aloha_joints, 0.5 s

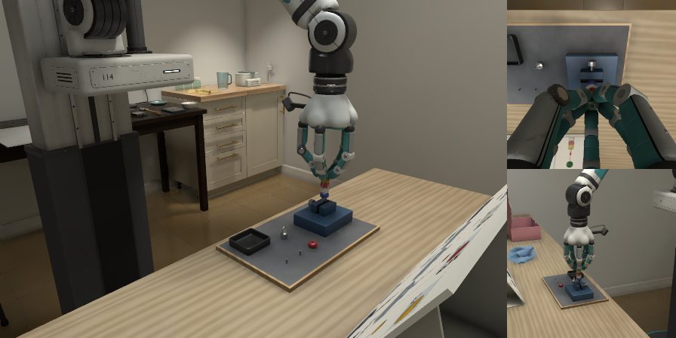R joints -10 48 89 0 43 -19, 645 108 125, 0 0 -100, 87 50 0, 14, tips 0 -14 147, 15 -5 147, 9 13 147, -9 12 147, -13 -4 147. Torso joints 791. Camera 976 -510 368, -60 73 -33, 77 64 -2
[-0.183, 0.833, 1.555, -0.003, 0.751, -0.335, 0.09, 0.000, -0.014, 0.147, 0.015, -0.005, 0.147, 0.009, 0.013, 0.147, -0.009, 0.012, 0.147, -0.013, -0.004, 0.147, 0.791]

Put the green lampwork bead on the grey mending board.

[-0.146, 0.778, 1.563, -0.002, 0.797, -0.372, 0.00, 0.000, -0.010, 0.145, 0.011, -0.004, 0.145, 0.006, 0.008, 0.144, -0.007, 0.010, 0.144, -0.006, -0.002, 0.144, 0.791]
